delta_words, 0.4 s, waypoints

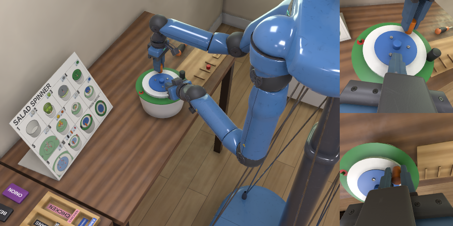R -43 1305 1453, -1 100 0, 49 0 87, 20. L -3 1309 1339, -46 51 73, 85 0 53, 0. Base. Camera 1458, 0 74 67, 100 0 0

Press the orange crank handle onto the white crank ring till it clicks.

R up 2 tipright 1 close 20 L left 2 down 8 away 1 tipnear 1 tipright 1 open 1 B500500500
